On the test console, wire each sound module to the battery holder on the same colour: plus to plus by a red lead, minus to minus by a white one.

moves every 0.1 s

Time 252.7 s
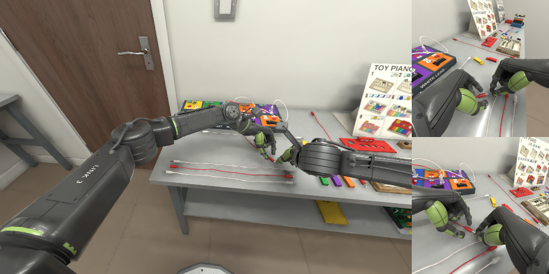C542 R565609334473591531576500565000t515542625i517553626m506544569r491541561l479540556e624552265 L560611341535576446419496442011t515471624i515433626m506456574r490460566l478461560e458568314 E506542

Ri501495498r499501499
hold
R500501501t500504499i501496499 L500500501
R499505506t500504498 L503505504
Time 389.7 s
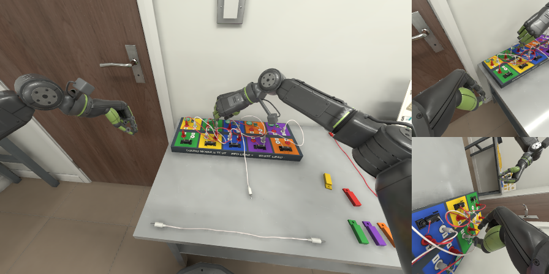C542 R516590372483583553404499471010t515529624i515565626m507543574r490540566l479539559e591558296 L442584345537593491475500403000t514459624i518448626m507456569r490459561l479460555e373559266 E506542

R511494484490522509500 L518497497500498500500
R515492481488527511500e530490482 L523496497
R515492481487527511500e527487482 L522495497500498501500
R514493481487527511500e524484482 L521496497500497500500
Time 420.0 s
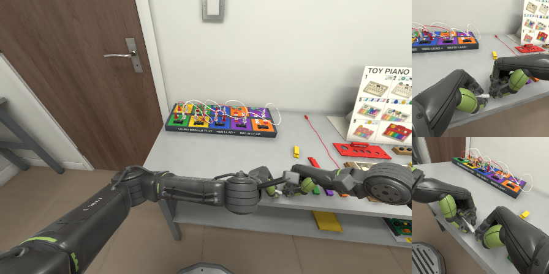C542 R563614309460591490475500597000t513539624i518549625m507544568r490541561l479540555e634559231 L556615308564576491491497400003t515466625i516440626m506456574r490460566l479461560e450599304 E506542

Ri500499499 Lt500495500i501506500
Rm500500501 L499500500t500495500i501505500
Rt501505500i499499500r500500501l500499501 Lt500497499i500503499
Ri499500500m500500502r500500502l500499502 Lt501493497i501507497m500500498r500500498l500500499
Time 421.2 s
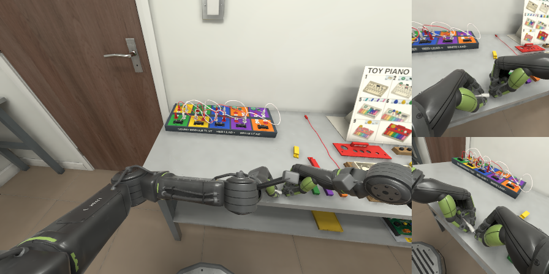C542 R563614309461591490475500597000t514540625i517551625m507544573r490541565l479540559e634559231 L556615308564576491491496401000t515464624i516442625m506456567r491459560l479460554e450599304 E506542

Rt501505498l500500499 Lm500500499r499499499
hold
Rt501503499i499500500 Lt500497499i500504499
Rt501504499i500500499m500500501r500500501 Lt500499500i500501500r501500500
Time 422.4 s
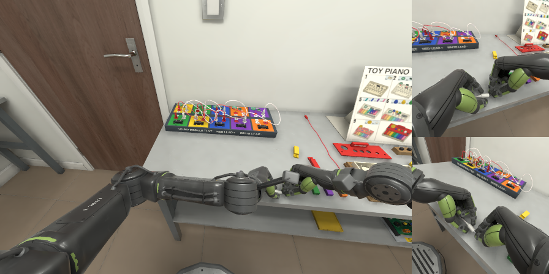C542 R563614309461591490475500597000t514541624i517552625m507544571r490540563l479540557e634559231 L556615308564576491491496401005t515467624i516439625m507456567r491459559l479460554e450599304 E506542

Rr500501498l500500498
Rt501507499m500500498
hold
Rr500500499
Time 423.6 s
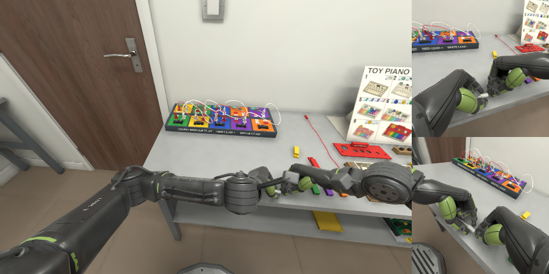C542 R562614309460591490475499597000t514542625i517553626m507544569r490541560l478540555e634559231 L556615308564576491491496401006t516468624i516438625m507456567r491459559l479460554e450599304 E506542

Lt500501500r500501501
hold
Li500501500
hold
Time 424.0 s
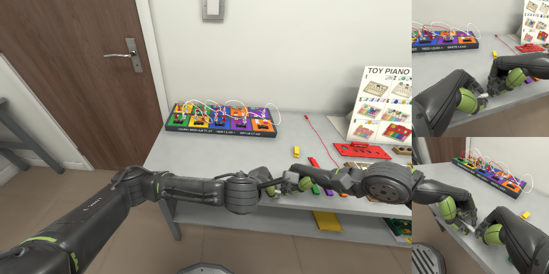C542 R562614309460591490475499597000t514542625i517553626m507544569r490541560l478540555e634559231 L556615308564576491491496401006t516468624i516438625m507456567r491460560l479460554e450599304 E506542

Lt499495500i499503500m500501507r499500506l500501506
L498500500i499503500
L496500500t500495500i500504500
Lt500495500i501504500
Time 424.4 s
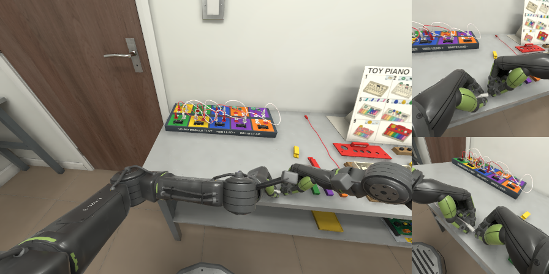C542 R562614309460591490475499597000t514542625i517553626m507544569r490541560l478540555e634559231 L555615308564576491491496401001t516464625i516441626m507457574r490460566l479461560e449599304 E506542

Lt500496499i500503499
Ri500493498 Lt500491497i501507497m500500498r500500498l500500498
Lt501487495i502512495m500500497r500500497
Ri501493498 Lt501489495i502511496m500500497r500500497l501500497
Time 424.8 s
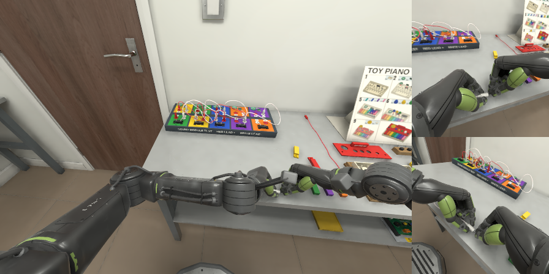C542 R562614309460591490475499597000t514542625i516553626m507544569r490541560l478540555e634559231 L555615308564576491491496401000t516463624i516442625m507457572r490460564l479461558e449599304 E506542

Rt501504499i501495499m500500501r500500501l501499501 Lt500493498i501507498m500500497r500500497
Rm500500502r500500502l501499502 Lt499496499i500504499m500500497r500500497l501500498
Lm500500497r500500497l500500498
Rt501503499m500500502r500500502 Lt500494498i501505498m500500497l500500498
R500500499t501504498l500500501 Lt500492498i501507498m500500497r500499498l500499498
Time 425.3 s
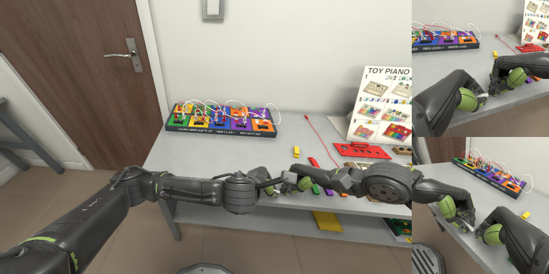C542 R562614309460591490475499597000t514542625i517552626m507544571r490541563l479539557e634559231 L555615308564576491491496401000t516463624i516442625m507456568r490460560l479461555e449599304 E506542

R506490499t501507497i501492497 L500499500t500490497i501509497m500500497r500499498l500499498
R514477500500501500500t502508497m500500497r500500497l500501498 L500495500t500492497i501508497m500500497r500499498l500499498
R522470506500504500500t501502499i500501500 L499483500t500490497i501509497m500499498r500499498l500499498e504490506
R528469513500507499500t501501499i500503501m499500500r499500500l501500500 L499470499t501494498i501505498m500499498e506484509
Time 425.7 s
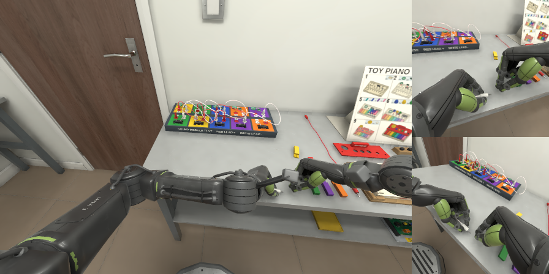C542 R568606310460591491477500597000t513539625i517549625m507544569r490541561l479540555e635558227 L555612308564576491491496400000t515463624i516442625m507456564r490459557l479459552e450597305 E506542

R532470520500510499500m500500503r500499503l500499503 L497463500502502501500m500499499r499499499e506480511
R535470525500513499500t501504499i500501500m500500504r500499504l500499503 L493462501504505503500e501477512
R536471526500514498500t502507498i501497499m500500501r500500501l500500501 L484469504509512506500m500500501e486474513
R537471526500513498500m500500498r500501498l500501498 L475478507514518509500e471472512
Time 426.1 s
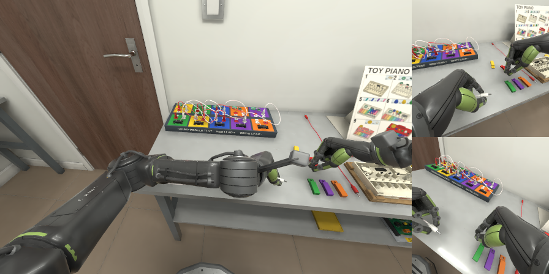C542 R583594320461592498495500600000t513540624i518550625m506543572r490540564l479539558e634556227 L552598309560580491482503402000t515463624i516441625m507455563r490458557l478459551e448587310 E506542

R536471526500513498500t501503499i500501500m500500498r500501499l500500499 L469485509517521511500i501507498e462473509
R534473525500513499500m500500501 L469488508517522511500t501495498i501506498e462474505
R521483515500508499500r500500502l501499501 L470490508517522511500l500500501e462474502
R507493505l501500501 L470490508517521511500
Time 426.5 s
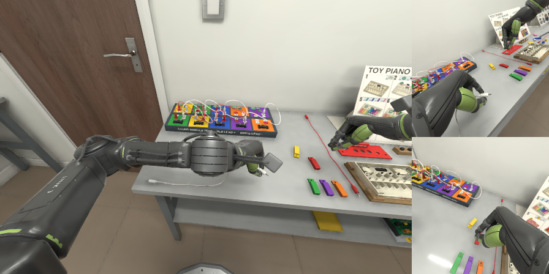C542 R596584330462592504511501599000t513539624i518550625m506543572r490541563l478539557e634555232 L539593313544590497451521415000t515463624i516441625m507455564r490458557l478459552e432576312 E506542

Rm500500501r500499501 L470490507517521511500
Rl500500501 L470490507517522511500
L470491507517522511500
L470491507517521511500t501493498i501506498
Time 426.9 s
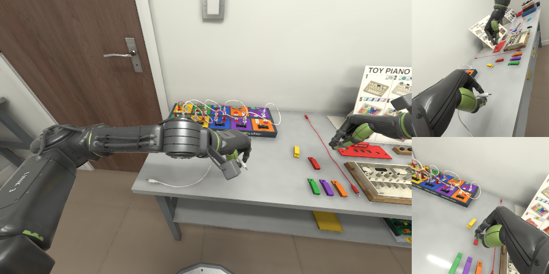C542 R597584330463593504511500599000t513539624i518550625m506543573r490540565l479539558e634555232 L526590317529595510424529442000t515463624i516441625m507455564r490458557l478459552e417566310 E506542

L470491507517521512500t501494499
Rt501503499 L469491506518522512500e470477486
L469491506518522511500i500506499e470479484
L469492507517522511500
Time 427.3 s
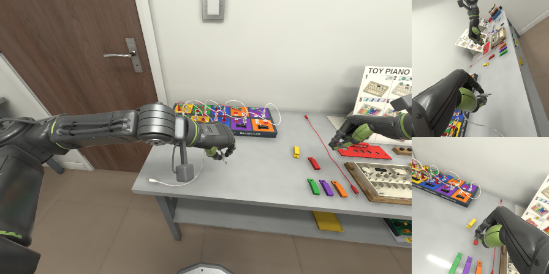C542 R597584330463593504511500599000t513539624i518550625m506543573r490540565l479539558e634555232 L512587321519594528406525477000t516463624i516441625m507455564r490458557l478459552e404557304 E506542

Rt501504499 L469492507517522511500
L469492507517521511500t501493497i501508497l501500500
L469493507518521512500t501494498i501506498
L471493507517520511500
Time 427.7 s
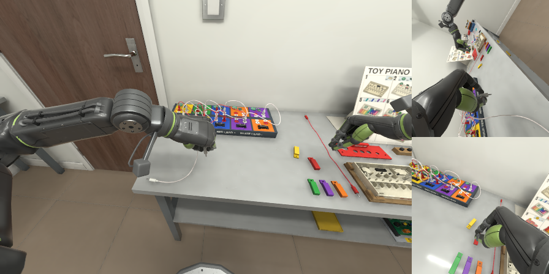C542 R597584330463593504511500599000t513539624i518550625m506543573r490540565l479539558e635555232 L499584326515587546401510513000t516463624i516442625m507455564r490458557l478459552e394553297 E506542

Rt501503499 L481495504510513507500
Ri500502500
hold
Rt501504499
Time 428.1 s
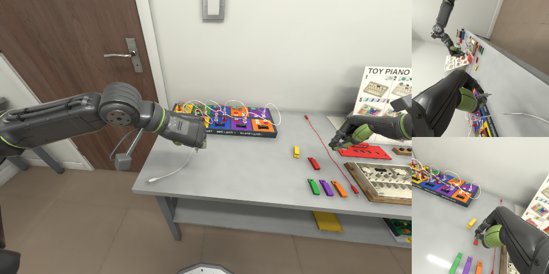C542 R597584330463593504511500599000t513539624i518550625m506543573r490540565l479539558e635555232 L495583327515584552403503525000t516463624i516442625m507455564r490458557l478459552e391553294 E506542

Ri500501500l500500499
Rm500500499
hold
Ri500502500 B502496500
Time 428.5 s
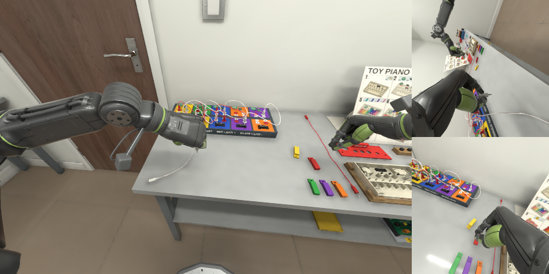C542 R597584330463593504511500599000t513539624i518550625m506543572r490540564l478539558e635555232 L495583327515584552403502524000t516463624i516442625m507455564r490458557l478459552e392553294 E506542

B507485500
R501500500t501503499 B514472500
B520460499
B524451499
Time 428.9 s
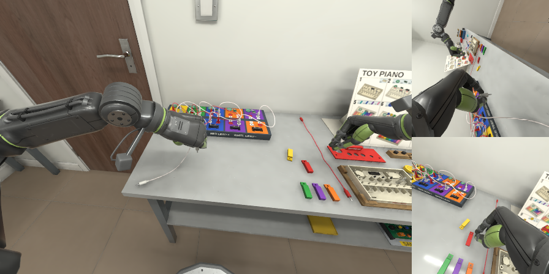C542 R598584330463593504511500599000t513539624i518550625m506543572r490540564l478539558e636555232 L496582327516584552403503524000t516463624i516442625m507455564r490458557l478459552e393553295 E506542

Rt501504499 B526446499
Rr500501499 B527446500
B525449500
B522455500
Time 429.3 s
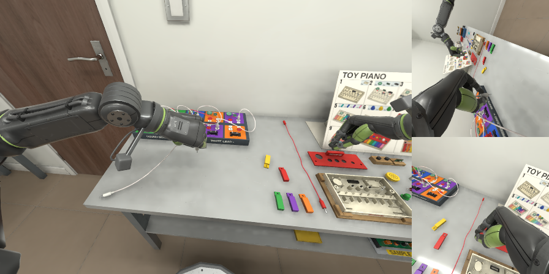C542 R597584330463593504511500599000t513539624i518550625m506543572r490541564l478539558e634555232 L495583327515584552403502524000t516463624i516442625m507455564r490458557l478459552e391553294 E506542

B518464499
B512476499
B505489500
Ri500502500
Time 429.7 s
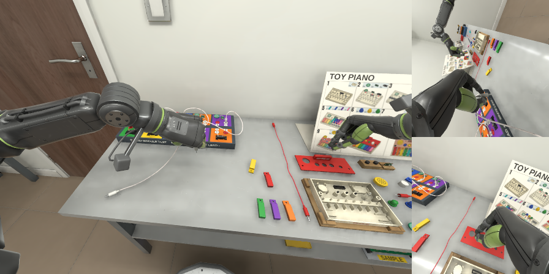C542 R596584330462593504511500599000t513539624i518550625m506543572r490541564l478539558e633555231 L494583327515584552403502524000t516463624i516442625m507455564r490458557l478459552e389553293 E506542

hold
Rt501503498
hold
Rt501504499
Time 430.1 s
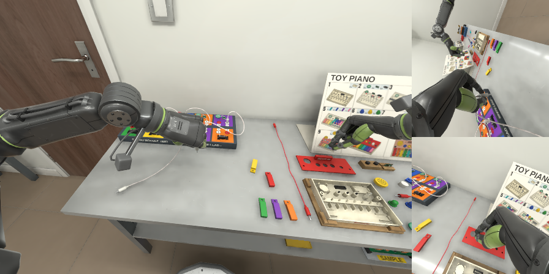C542 R597584330463593504511500599000t513539624i518550625m506543572r490541564l478539558e635555232 L495583327515584552403503524000t516463624i516442625m507455564r490458557l478459552e392553294 E506542

Rt501505499i500501500m500500499r500500499l501501499
Rm500500498r500500498l501501498
Rm500500498 L498499499
Rt501504499l500500499
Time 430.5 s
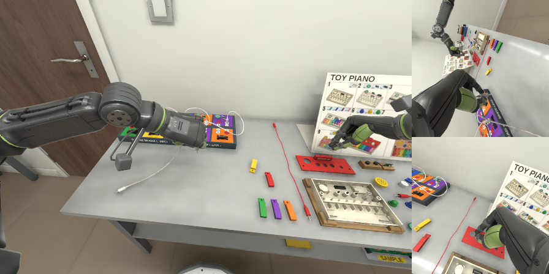C542 R597584330463593504511500599000t513539624i518550625m506543570r490541562l479540556e635555232 L495583327515584552403502524000t516463624i516442625m507455564r490458557l478459552e392553294 E506542

hold
hold
R497499500500499500500i500502500 L501500515
R493499500500497500500t501504498 L504502538
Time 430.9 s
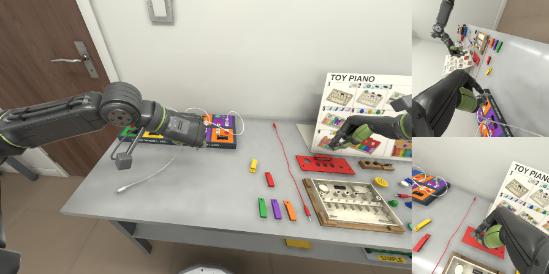C542 R597584330463593504510500599000t513539624i518549625m506543570r490541562l479540556e635555232 L495583329515584552403502524000t516463624i516442625m507455564r490458557l478459552e392553295 E506542

R491499501500496500500 L506504554
R490499501500495500500 L506504558t500494498i501507498
R490499500500495500500e500501503 L505503557t500492498i501508497r500499500l500500499e524503518
R490499500500495500500m500500499e499500505 L505503556t501491497i502510496m500500499r500499499e526502518
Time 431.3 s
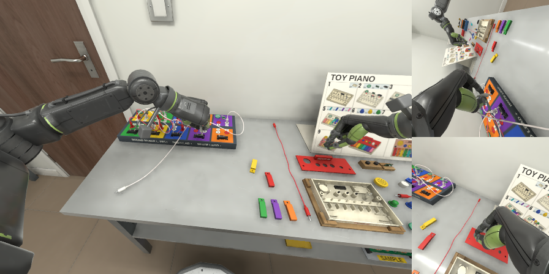C542 R593584330463593501504500600000t513539623i518549625m506543570r490541562l479540556e634555234 L498585353515585551403502524000t515463624i516442625m507455564r490458557l478459552e402556302 E506542

R490499500500495500500r500500499 L505503557502500500500t501489497i502511496e530503519
R490498500500495500500 L505503557t501487496i502512496
R490498500500496500500l500500499 L505504557502499499500t501485495i502513495
R490498500500496500500 L506505556t501486495i502514495
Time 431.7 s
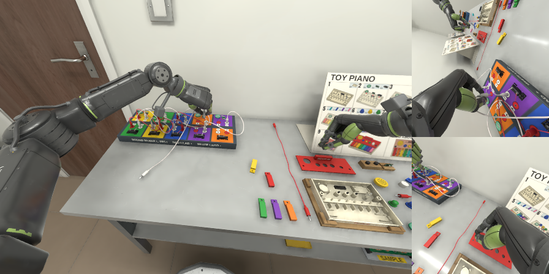C542 R589584330463593499497500600000t513539623i518549625m506543569r490541561l479540555e634555236 L501588377515584552403502524000t515463624i516442625m507455563r490457556l478459551e416558310 E506542

R490499499500495500500 L504511546
R490499500500495500500i501501500m500500499 L503519530t502486495
R489498500500495500500 L501525516
R489498500500496500500i500502500 L499526506e506511501
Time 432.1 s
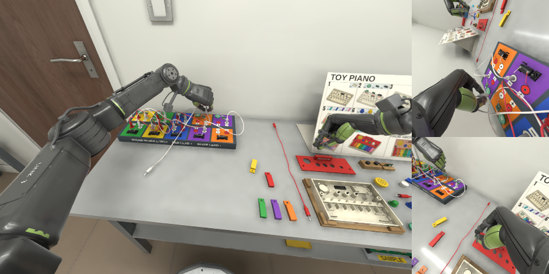C542 R585584330463593496490500599000t513539623i519549625m506543568r490541561l479540555e633555239 L503596392515584552403503524000t515462624i516442625m507455563r490457556l478459551e430562314 E506542

R492499499501497500500i500502500 L498520501t501491497i501510497
R496499499i500502500 Lt501495498i501506498
Ri500502500
Ri500502500 Lm500500501r500500501
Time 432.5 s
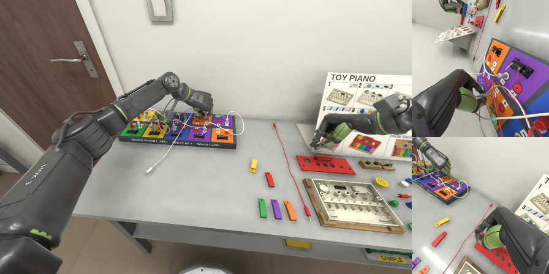C542 R583584331463593495487500599000t513539623i519549625m506543568r490541561l479540555e633555239 L503601392515584552403502524000t515464624i516442625m507455563r490457556l478459551e430564314 E506542

Ri500502500 Ll501500501
Ri500502500 L499499499
Ri500502500
Ri500502500 L500499498
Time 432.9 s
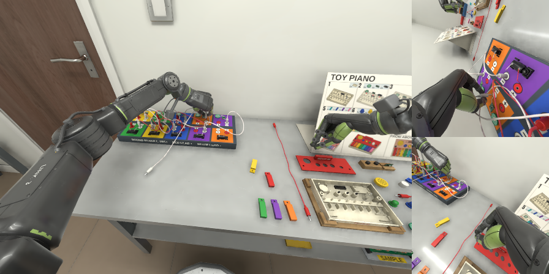C542 R583584331463593495487500599000t513539623i519549625m506543568r490541561l479540555e633555239 L503601392515584552403502524000t515464624i516442625m507455564r490457557l478459552e430564314 E506542

Ri500502500
Ri500502500
Ri500502500
Ri500502500
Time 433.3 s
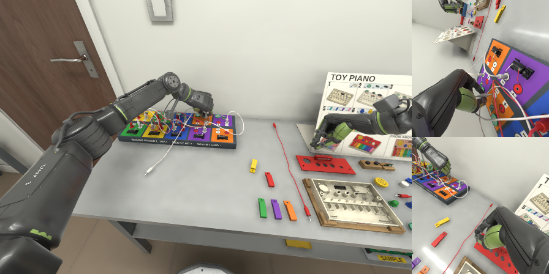C542 R583584331463593495487500599000t513539623i519549625m506543568r490541561l479540555e633555239 L503601392515584552403502524000t515464624i516442625m507455564r490457557l479459552e430564314 E506542

Rt500503499 L499500499501500500500
L498503499502500501500
L498506499503500502500
L499504500
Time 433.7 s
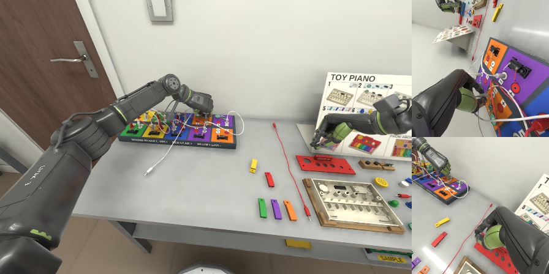C542 R583584331463593495487500599000t513539623i519549625m506543568r490541561l479540555e633555239 L503603392514583555403500524000t515464624i516442625m507455564r490457557l479459552e429565314 E506542

L499502500501500501500
L499502499
L499502499
L499502499
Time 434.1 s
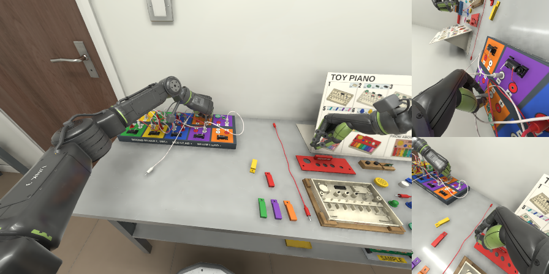C542 R583584331463593495487500599000t513539623i519549625m506543568r490541561l479540555e633555239 L502604392513582555403499524000t515464624i516442625m507455564r490457557l479459552e429565314 E506542

L499501499
Rt501504499i500502500
Ri500502500
Ri500502500
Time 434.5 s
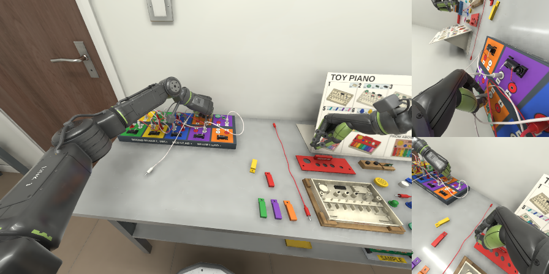C542 R583584331463593496487500599000t513539623i519549625m506543568r490541561l479540555e633555240 L502605392513582555403499524000t515464624i516442625m507455564r490457557l479459552e429565314 E506542

Ri500502500
Ri500502500 L499500500500499500500t502490498i502510497
Ri500502500 L499501500500497499500t502484495i502515494
Ri500502500 L500501499500494499500t503480493i504520492
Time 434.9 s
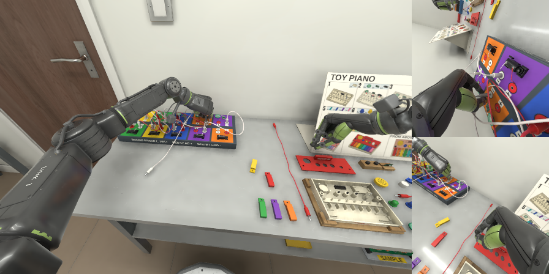C542 R583584331463593496487500599000t513539623i519549625m506543568r490541561l479540555e633555240 L502605392512582555402500522000t515463624i516442625m507455564r490457557l479459552e428566314 E506542

L500502499500491500500t503478491i504522490m500500499r500500499l500500499
L499502499500489500500t504476490i503525488
L497504500500487500500
L497503500500488500500t507477489
